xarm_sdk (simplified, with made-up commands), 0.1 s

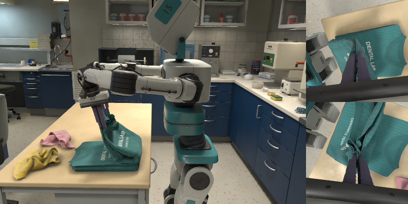R 446 -61 1017, -28 22 -93, 93 32 -21, 6. L 431 143 1017, -22 -9 -97, 98 -6 -21, 5. Base. Camera 222 1250 1442, -2 -96 -26, -100 2 2
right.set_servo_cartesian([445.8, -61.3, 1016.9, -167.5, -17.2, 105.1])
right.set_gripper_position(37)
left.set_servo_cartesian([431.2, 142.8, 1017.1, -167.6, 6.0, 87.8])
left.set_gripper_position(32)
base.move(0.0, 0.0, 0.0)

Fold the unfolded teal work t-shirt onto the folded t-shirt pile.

right.set_servo_cartesian([464.1, -60.3, 1005.5, -166.7, -16.9, 105.1])
right.set_gripper_position(0)
left.set_servo_cartesian([449.4, 143.3, 1005.5, -166.6, 6.0, 88.0])
left.set_gripper_position(0)
base.move(-0.1, 0.0, 0.0)
